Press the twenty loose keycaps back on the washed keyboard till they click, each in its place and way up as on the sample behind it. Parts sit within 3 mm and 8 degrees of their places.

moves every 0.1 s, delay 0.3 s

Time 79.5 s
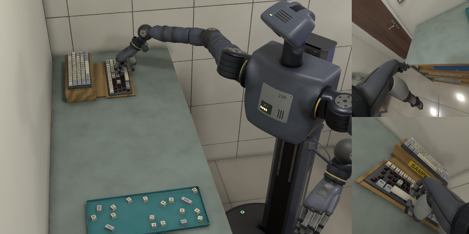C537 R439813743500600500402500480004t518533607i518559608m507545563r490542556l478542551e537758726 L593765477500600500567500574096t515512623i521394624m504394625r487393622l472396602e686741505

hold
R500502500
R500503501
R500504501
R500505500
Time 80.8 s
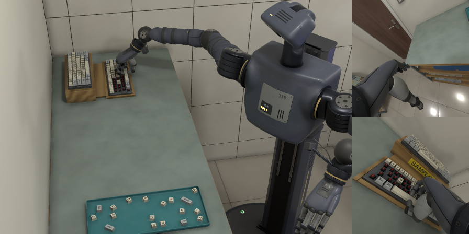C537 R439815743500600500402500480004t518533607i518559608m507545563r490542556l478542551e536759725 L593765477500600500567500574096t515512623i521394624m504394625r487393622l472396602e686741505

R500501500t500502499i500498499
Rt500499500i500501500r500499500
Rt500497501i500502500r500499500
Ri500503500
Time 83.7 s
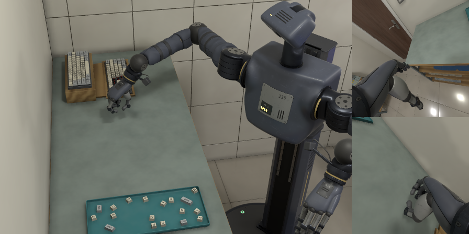C537 R441807650500600500416500446009t518530607i518564608m507544574r490540566l479539559e516749720 L593765477500600500567500574096t515512623i521394624m504394625r487393622l472396602e686742505

R501500446500494500500
R501500446500494500500
R502500446500494500500
R502500446499494500500
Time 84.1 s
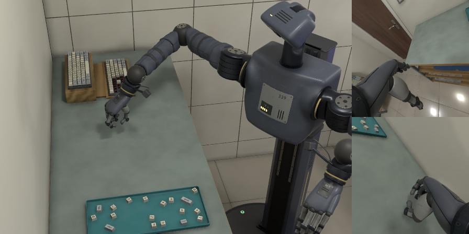C537 R441807629500600500421500439009t518530607i518564608m507544574r490540566l479539559e500746710 L593765477500600500567500574096t515512623i521394624m504394625r487393622l472396602e686741505

R501500447499494501500
R501499446500494501500
R502499446500494500500e474490454
R502499446500494500500e477489453
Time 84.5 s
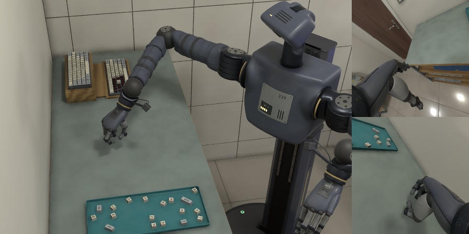C537 R442807605500600500427500432009t518530607i518564608m507544574r490540566l479539559e485742694 L593765477500600500567500574096t515512623i521394624m504394625r487393622l472396602e686741505

R501499446499494500500e481490453
R501500446499494500500
R501500446500494500500
R502500447500494501500
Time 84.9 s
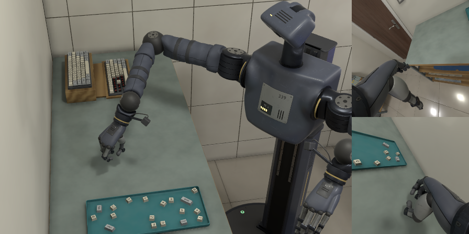C537 R443807578500600500434500425009t518530607i518564608m507544574r490540566l479539559e474737673 L593766477500600500567500574096t515512623i521394624m504394625r487393622l472396602e686742505

R502499446499494501500
R502500446499494500500
R501502447500494500500
R501506447500494501500e505506448
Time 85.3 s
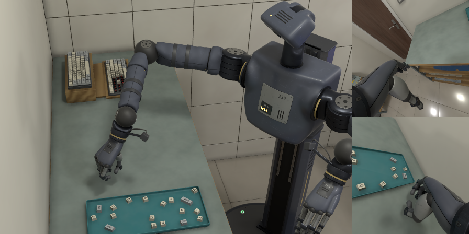C537 R443807557500600500440500420009t518530607i518564608m507544574r490540566l479539559e470737650 L593765477500600500567500574096t515512623i521394624m504394625r487393622l472396602e686742505

R501510448499494501500e509507449
R501513451499494500500
R501515456500495500500
R501513468500497501500
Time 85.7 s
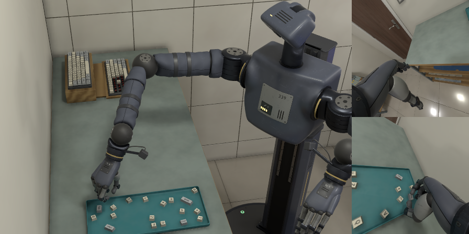C537 R444809533500600500448500414009t518530607i518564608m507544574r490540566l479539559e472739627 L593765477500600500567500574096t515512623i521394624m504394625r487393622l472396602e686742505

R500509480499498501500
R499504491
hold
hold
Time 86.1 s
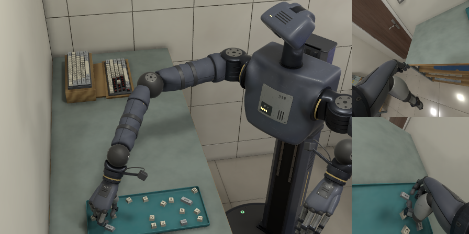C537 R444815515500600500454500411009t518530607i518564608m507544574r490540566l479539559e477746611 L593766477500600500567500574096t515512623i521394624m504394625r487393622l472396602e686742505

R499500500
hold
hold
hold
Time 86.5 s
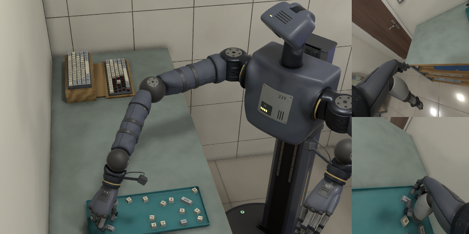C537 R444815514500600499455499411009t518530607i518564608m507544574r490540566l479539559e478747610 L593765477500600500567500574096t515512623i521394624m504394625r487393622l472396602e686742505

R501504501501499500500
R501508501
R501510500
R500509500
